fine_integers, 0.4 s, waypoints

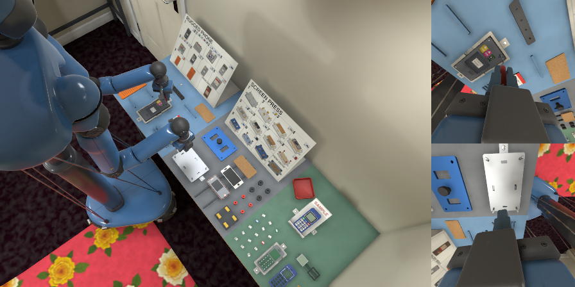R 367 -271 135, 0 0 -100, -99 -15 1, 0. L 464 42 98, 0 0 -100, 70 -71 0, 14. Base. Camera 151 -775 1407, 25 31 -92, 79 -62 0
36708,-27096,13532,23812,-20393,-8,0,46368,4233,9823,29038,11890,-26,1378,0,0,0

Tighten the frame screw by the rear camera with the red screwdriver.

36709,-27092,13533,23812,-20395,-8,38,46199,4343,9814,20778,23526,-46,48,5,-15,1
